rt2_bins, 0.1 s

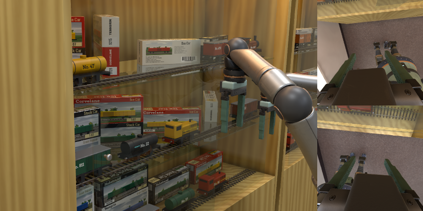R 484 -232 1145, 0 0 -100, 0 -100 0, 80. L 381 232 1294, 0 0 -100, 0 -100 0, 80. Camera -251 1358 1647, 62 -75 -23, -77 -63 2

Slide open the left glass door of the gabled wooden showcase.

0 128 128 119 128 128 128 0 128 128 119 128 128 128 0
